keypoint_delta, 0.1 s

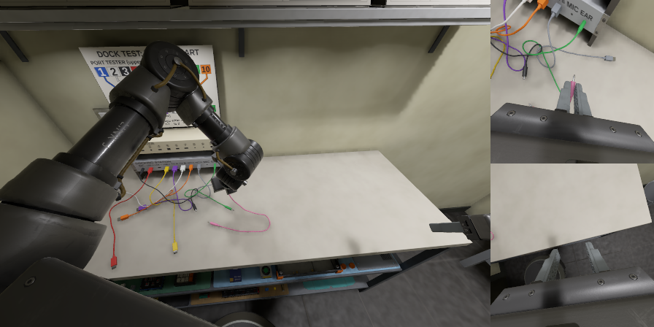R 504 412 207, -2 90 43, 100 -1 6, 50. L -79 533 443, -21 84 50, 92 0 39, 8. Base. Camera 655, 0 68 73, 100 0 0

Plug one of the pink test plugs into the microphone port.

R499500501501499499501499499 L442499531512500499525500512 B500500500
